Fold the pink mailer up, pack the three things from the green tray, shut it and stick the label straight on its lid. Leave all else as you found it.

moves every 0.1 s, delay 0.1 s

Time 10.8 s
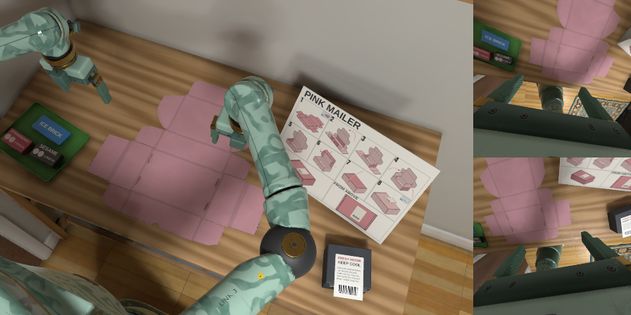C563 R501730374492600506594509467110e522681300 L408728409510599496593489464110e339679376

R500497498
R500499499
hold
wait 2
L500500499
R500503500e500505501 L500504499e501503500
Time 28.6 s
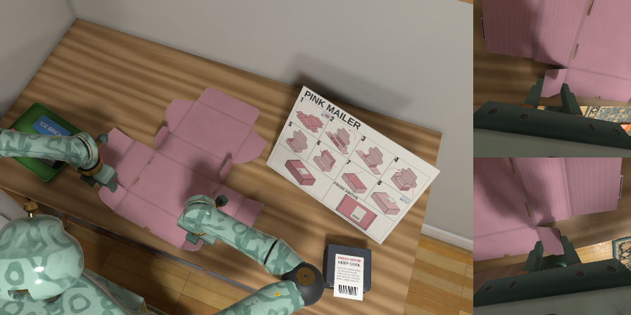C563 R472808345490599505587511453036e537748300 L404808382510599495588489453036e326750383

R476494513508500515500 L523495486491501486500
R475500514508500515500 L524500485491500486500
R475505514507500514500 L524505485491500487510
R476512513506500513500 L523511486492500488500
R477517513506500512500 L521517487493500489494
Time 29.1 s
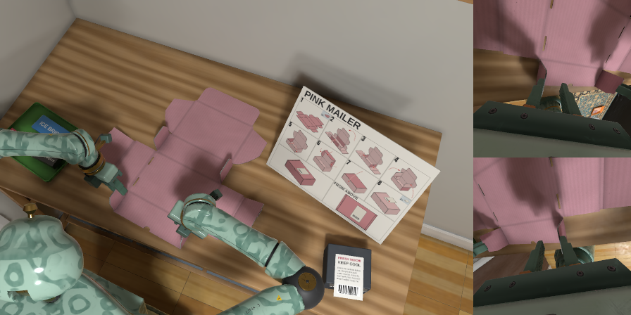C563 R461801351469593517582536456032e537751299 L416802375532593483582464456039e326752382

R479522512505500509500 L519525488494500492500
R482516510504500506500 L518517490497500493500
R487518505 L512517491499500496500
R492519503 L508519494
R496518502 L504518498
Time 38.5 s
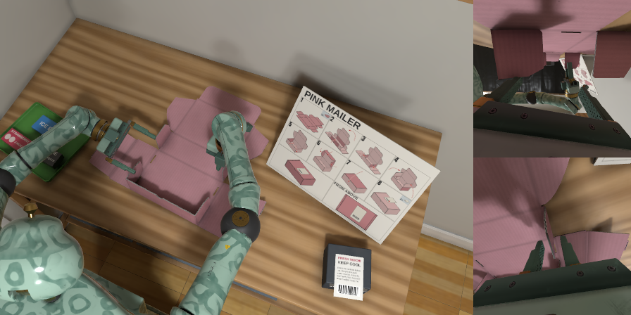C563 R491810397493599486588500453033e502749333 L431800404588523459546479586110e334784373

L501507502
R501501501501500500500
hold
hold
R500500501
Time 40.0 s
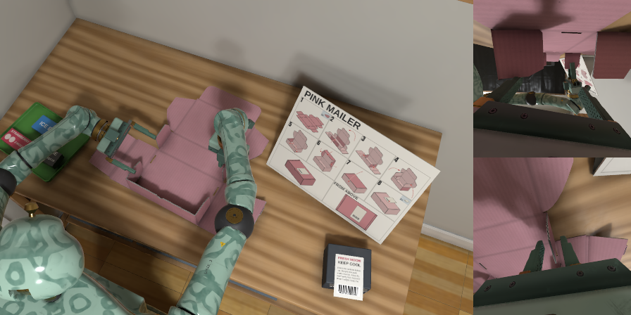C563 R492810399493599487588500453033e499749334 L431800404588524459546479586110e334784373

R501501501500499500493
R502501502
R502500502500500500493
R501500501
R501500501500500500493
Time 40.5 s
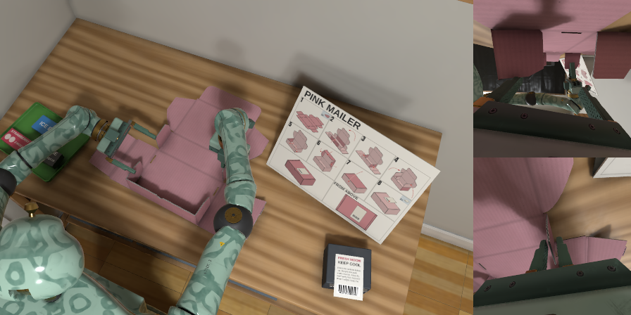C563 R492810399493599488589500454018e498749334 L431800404588524459546479586110e334784373

hold
R500501501500500500496
hold
R501501500500500500497
hold
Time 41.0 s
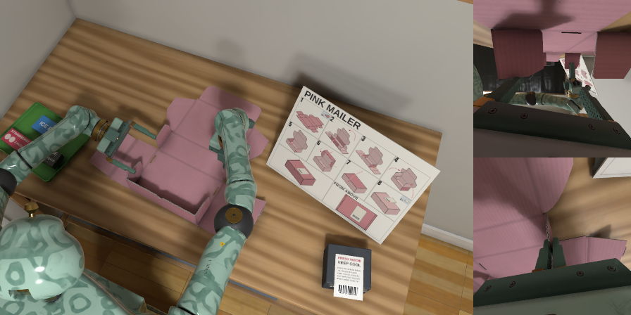C563 R492810399493599488589500454003e499749334 L431800404588524459546479586110e334784373

hold
R501500501500500499500
R500499499505500496500
R498498496511499493504
R498497493514499492500
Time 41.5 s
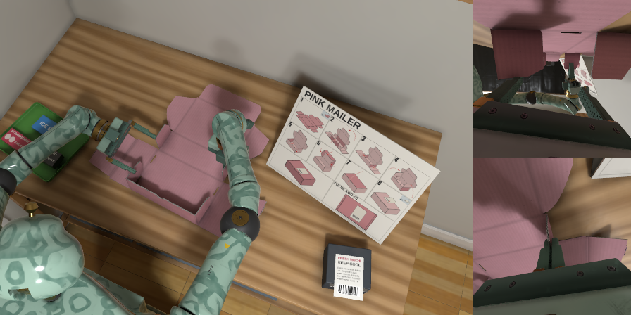C563 R492809399497600494588500453002e503749332 L431800404588523459546479586110e334784373

R497497491517499491500
R495498490520499489500
R494500488521499488500
R493502488520499489500
R492506487516498491500
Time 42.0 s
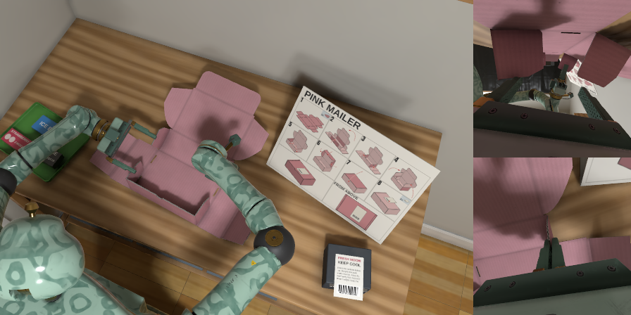C563 R490807394517594531588500452003e521745320 L431800404588524459546479586110e334784373

R491509487510498494500
R491513485504499498500
R490516485499499500500
R490519485493498503500
R491521485489499505500
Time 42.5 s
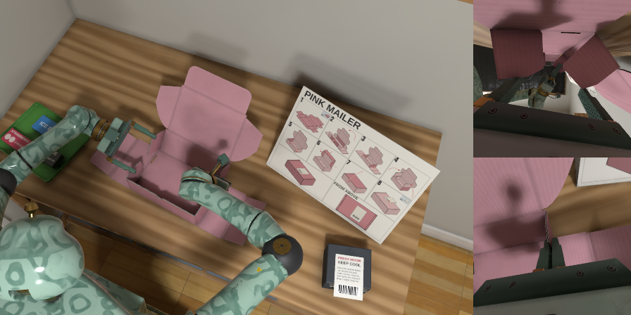C563 R486808388524585546588500453002e526747315 L431800404588524459546479586110e334784373

R492522486488499507500
R492523488488499506500
R493523489488499506500
R494523490488499506500
R496518493
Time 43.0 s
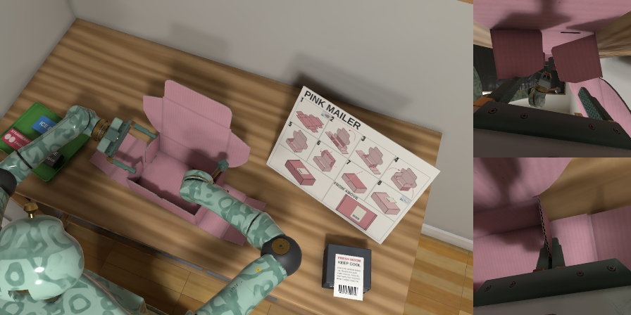C563 R483816381516594531588501453003e526749315 L431800404588524459546478586110e334784373

hold
R499508499
hold
hold
R500507500497500501490 L500509500500500502495
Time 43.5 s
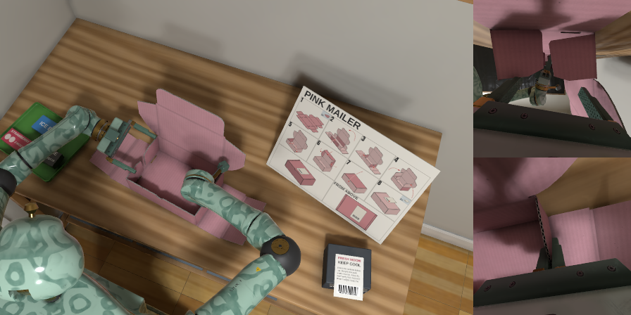C563 R482818380514595528589500453003e525750316 L431800404588524459546478586110e334784373

L499511499497500504489
L499511499496500504500
L499510499496500504496e502503498
L499510498495500505500e503505497
R500506500497499501516 L499510499495500504500e503504498
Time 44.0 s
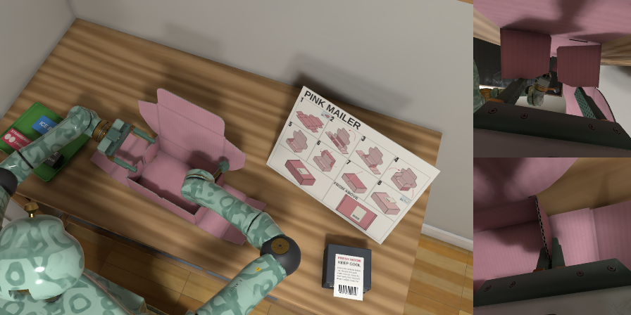C563 R482818380514595528588501453002e525750316 L431802403587524457546491588093e335784373

R500505500498499501500 L499509499498500503500e501503498
R500502501499500500526
R500498502501500500500
R500494502 L499509499499500502495
R501481502498501501500 L499509498499500503500
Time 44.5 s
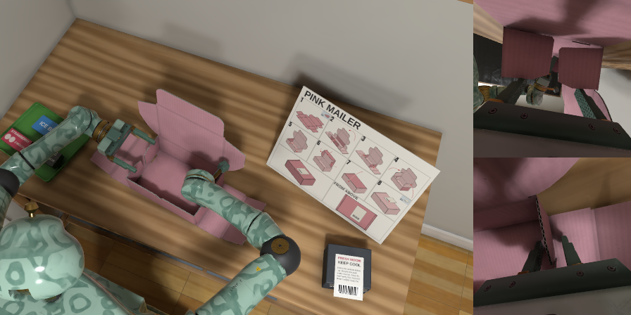C563 R482818380514595528589501454036e525750316 L431802403587524456546494589094e336785372

R501466502496501501500 L499510497499500503492
R501460501495501502500 L499509497498500503500
R502462501495501503500 L500509497498500503496
R506472498496501505500 L500509496499500504500
R511483492497500508464 L500509496499500503496
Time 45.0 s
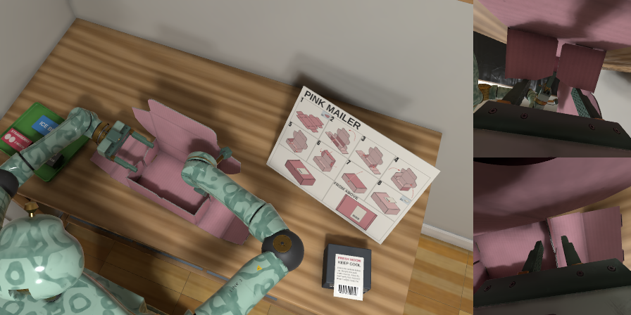C563 R483800380510597521588501452036e526740316 L430803402587524456546497589080e335786372

R524491483498498514500 L500509496499500503500
R536494475499497519500 L500508496
R545502471502497522500
R549510470505498523500 L500508496
R549517471508498522500
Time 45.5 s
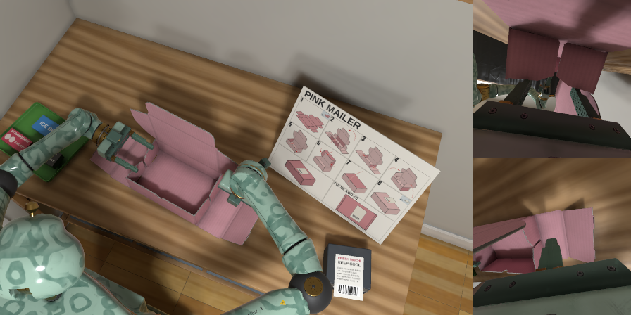C563 R501798369479595521585529456000e540743295 L430803401587524456545499589076e334786372

R545520474510498520500
R537527479511499518500
R526532485510499515500
R513532492506499510500
R503528498
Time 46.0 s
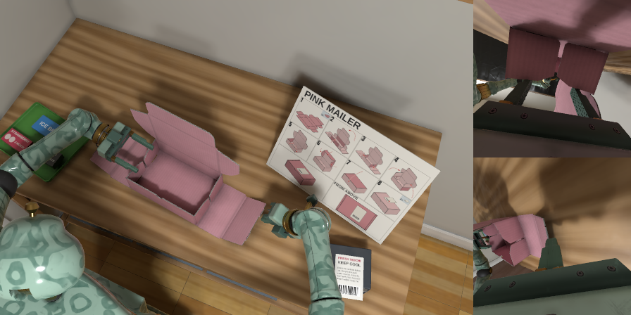C563 R521811358448578535571562466000e545755268 L430803401587524456545499589076e334786372

R499521500501500501500e499506503
R499513500
R500506500500500500500
hold
hold
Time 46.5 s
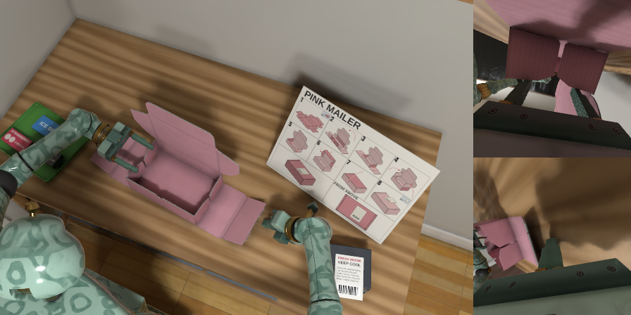C563 R521819358446576536569564467000e545759269 L431803401587524456545499589076e334786372

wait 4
R500499500
hold
hold
hold
L500500500500500500500
hold
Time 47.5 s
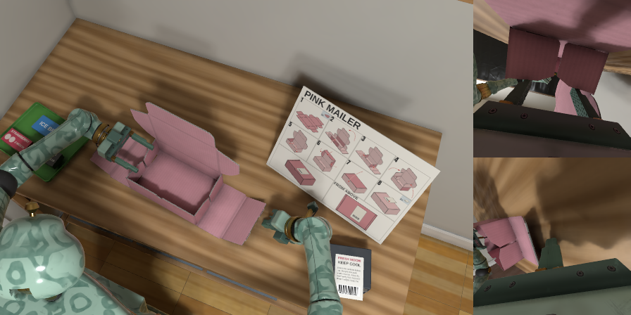C563 R521819358446576535569564467000e545758269 L431803401587524456545499589076e334786372

hold
hold
L500500500500500500500
L500500500
R499500500
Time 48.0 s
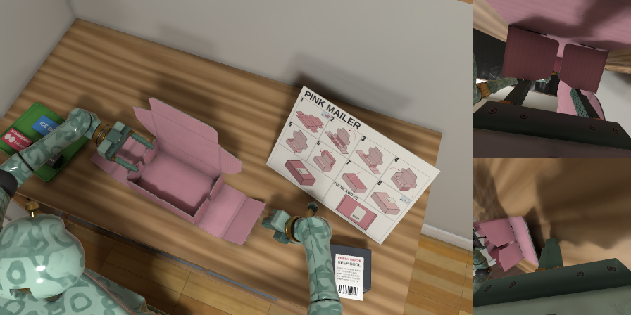C563 R521819358446576535569564467000e545758269 L431802402587523456545499589076e334786372

hold
hold
R490501505501500502500 L499506498500501502504
R480499509503501505500 L498510497500502503509
R480489510505501508500 L498512497
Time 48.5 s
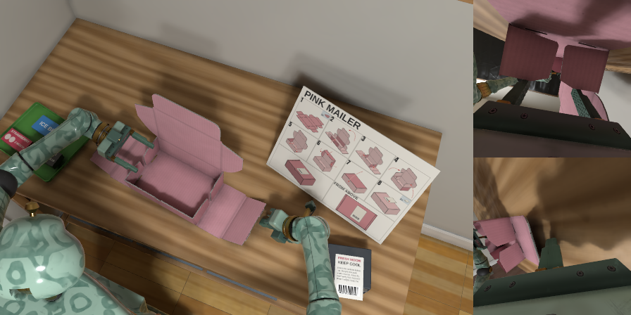C563 R518819360444575536568566468000e544759269 L431802401587524456545499589085e334786372

R484478510506500509500
R482476511505499509500
R478482514504499507500
R478505514500500501500
R481524512497500495500
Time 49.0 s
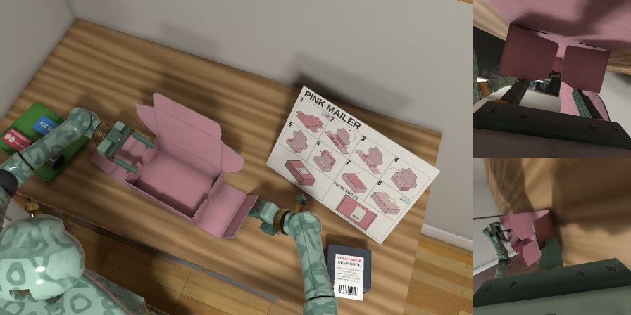C563 R507810365435563542558577474000e544760270 L431802401586523455546500589084e335786372

R485513509496500493500
R489490507497501495500
R488478508
R487478508499500499500
R491487506
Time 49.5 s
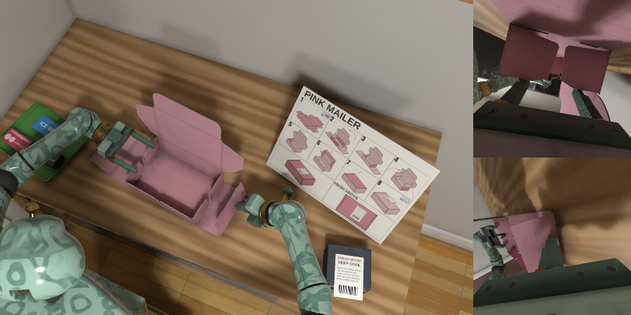C563 R500809369441570539563571469000e543760276 L431802401586523455546500589084e335786372

R496496503
hold
hold
R491492506500500499500e500493507
R485484510499500498511
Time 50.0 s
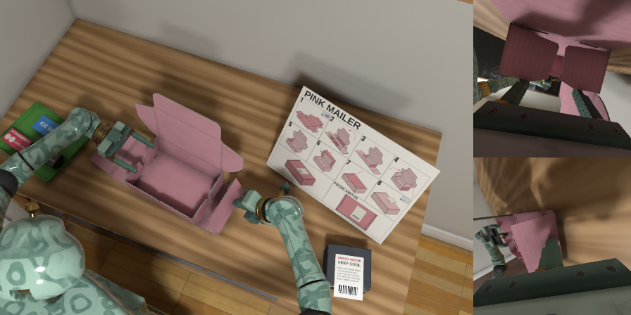C563 R498807370441571539564570469000e543758278 L431802401586523455546500589084e335786372

R483484512500500498500
R484488512501500499527
R484492511502500498500
R484495511503500496517
R485498512503500494500
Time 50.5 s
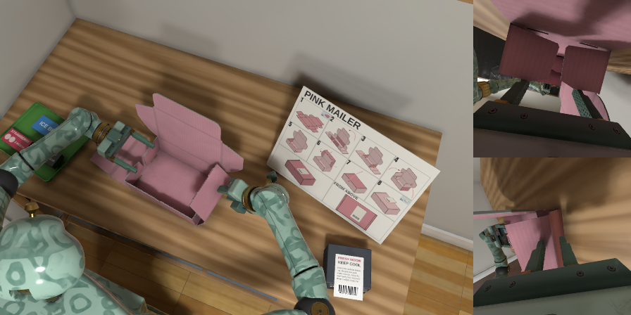C563 R489800375444572540567568471043e543755284 L431802401586523455546500589084e335785372

R486500512503501493509
R487502511502501491500
R487505509500501489500
R489509507497503486500
R491513506496504481497
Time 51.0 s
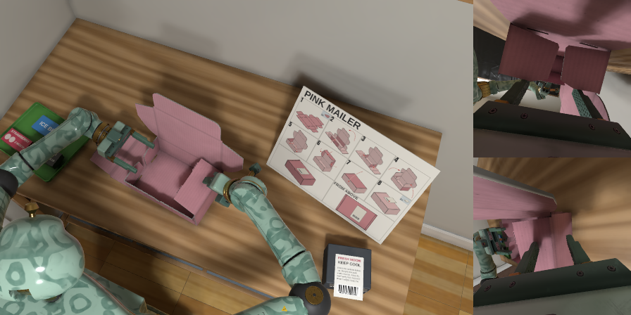C563 R482801380457579544577557471055e540753291 L431802401586523455546500589084e335785372

R493516504495506475500
R495519502495508471488
R497521501495509471500
R498522501496510474495
R500522500497508481500e474495532
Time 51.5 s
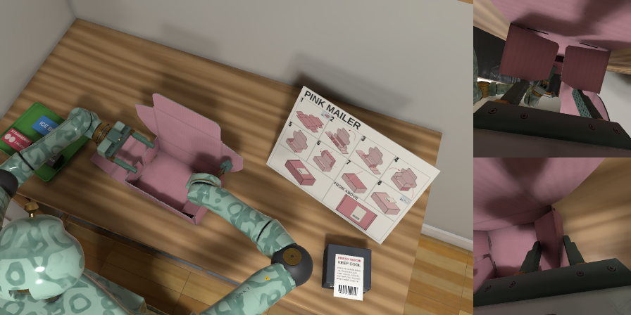C563 R479810381504592540589515457039e531746309 L431802401586523455546500589084e335786372

R500521500497505488481
R503516498497502494500
R502511498498500499477
R504508497
R505506497 L499512499
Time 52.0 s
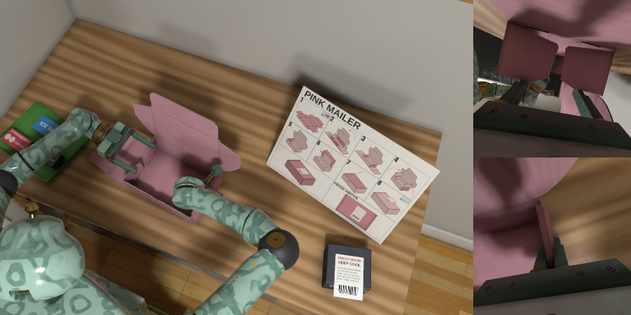C563 R480815380520590537587500451009e524745318 L431802401586523455546500589086e335786372

hold
hold
R504506498
hold
hold
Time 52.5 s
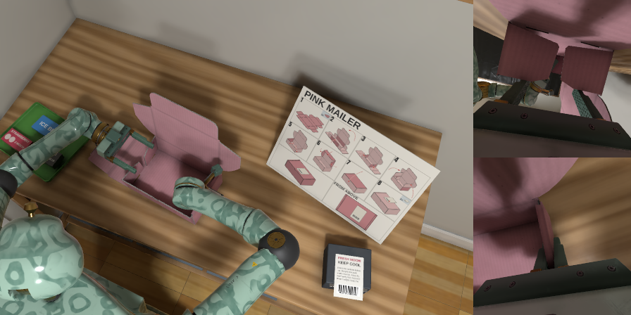C563 R480815380521590537587500451008e524745317 L430802401586523455546500589085e335786372

R504512498499501500508
R504518498
R504520498499500500508
R505519498
hold
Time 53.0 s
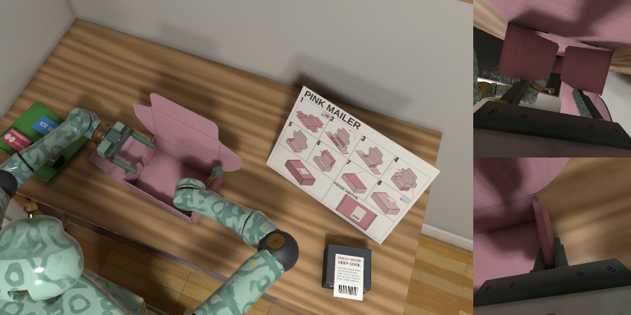C563 R480818380520591537587500451009e524746317 L430802401586523455546500589085e335786372

R505516499
hold
hold
hold
R505510499
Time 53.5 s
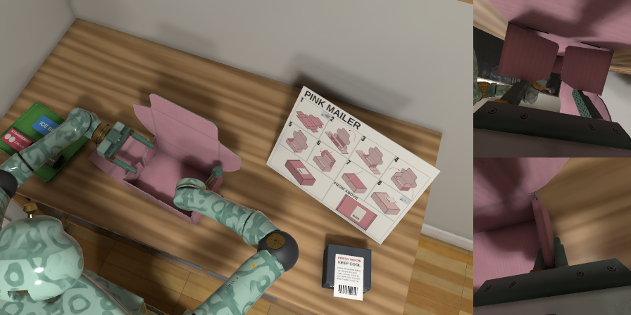C563 R480818380520591536587500451009e524747317 L430802401586523455546500589084e335786372

R505505499501500499510
R505501500501500499506
R505497500 L499512499501500503504
R504498501
R502499501 L499512499501500502505
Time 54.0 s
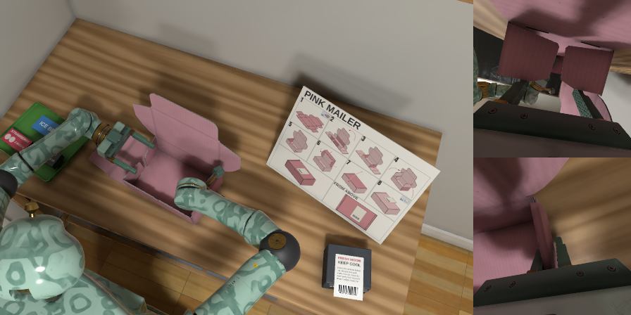C563 R481817379520591536587500451016e524746317 L431802401586524455546500589086e335786372

hold
hold
hold
R502501500500501500493
hold
hold
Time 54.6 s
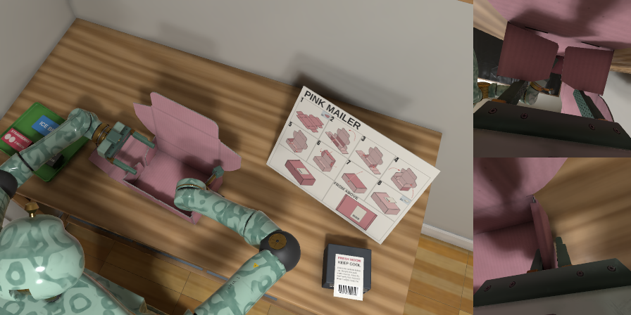C563 R481817379520591537587500451010e524746317 L431802401587523456546499589089e334786372

hold
R503500501499500500495
R503500501499500500495
hold
R502500500
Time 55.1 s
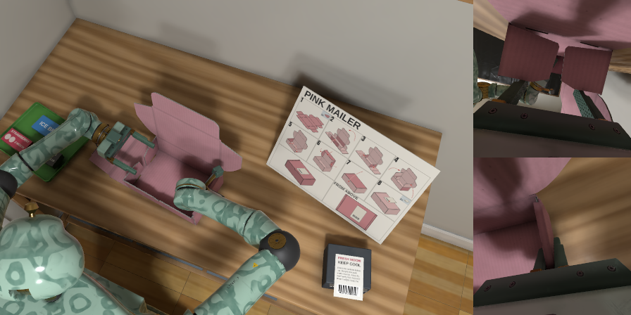C563 R481817380521591537587500451009e524746317 L430802401587523456546499589089e334786372

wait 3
R502507500500500500508
R502513500
R502516500
R502518499499501500508
hold
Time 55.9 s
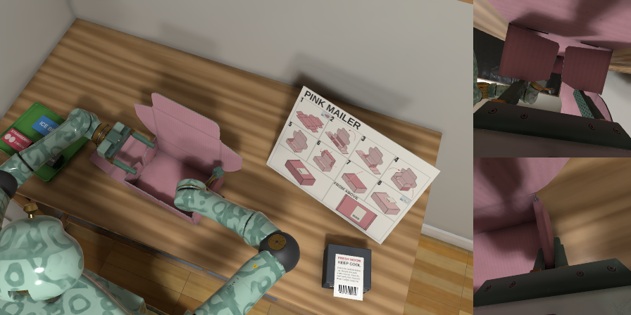C563 R481818380520591537587500451009e524747317 L430802401587523456546499589089e335786372

R503516500
hold
hold
hold
R503510501
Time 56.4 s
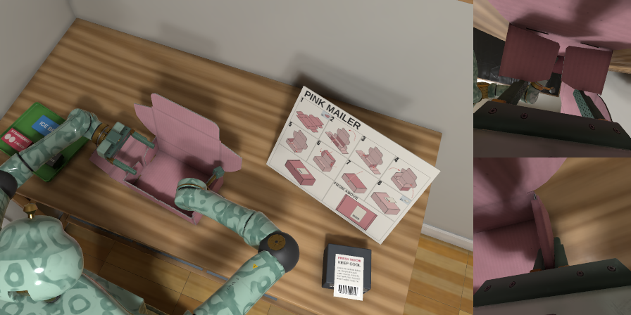C563 R481819379520591535587500451009e524747317 L430802401587523456546499589089e335786372

R503505501501500499510
R503500501502500499506
R503496502502500498489
R502497502
R502498502
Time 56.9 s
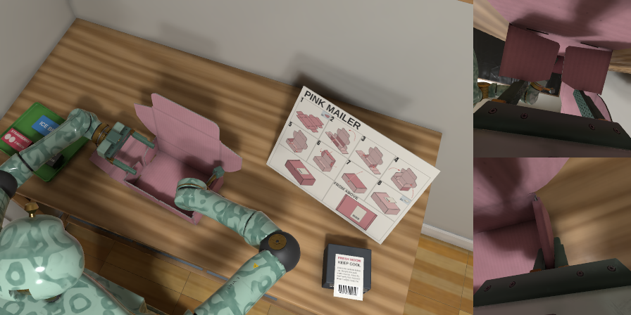C563 R481818379520591536587500451009e524746317 L430802401587523456546499589089e334786372

R502499501
R502499501501500500495
R502500501501500500495
R502499501
hold
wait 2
